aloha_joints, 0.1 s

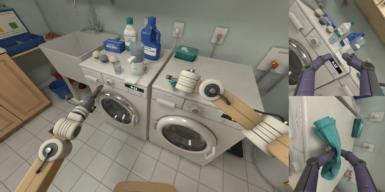R joints 56 16 -54 92 -20 -90 84, 607 -188 97, 79 -26 -56, 53 -17 83, 3, tips 0 -9 147, 0 10 148. L joints -2 14 -8 115 0 -24 158, 528 255 76, 99 -15 -8, -2 -58 81, 24, tips 0 21 146, 0 -20 146. Torso joints 457. Base. Head 3 46. Camera 105 5 477, 69 4 -72, 5 -100 0
[-0.036, 0.239, -0.141, 2.013, -0.002, -0.414, 2.750, 0.19, 0.000, 0.021, 0.146, 0.000, -0.020, 0.146, 0.978, 0.284, -0.934, 1.598, -0.343, -1.572, 1.460, 0.02, 0.000, -0.009, 0.147, 0.000, 0.010, 0.148, 0.457, 0.000, 0.000, 0.000, 0.051, 0.799]

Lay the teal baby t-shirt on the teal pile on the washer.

[-0.036, 0.239, -0.141, 2.013, -0.002, -0.413, 2.750, 0.19, 0.000, 0.021, 0.146, 0.000, -0.020, 0.146, 0.951, 0.189, -0.710, 1.534, -0.403, -1.606, 1.307, 0.00, 0.000, 0.016, 0.134, 0.000, -0.025, 0.127, 0.457, 0.000, 0.000, 0.000, 0.051, 0.799]
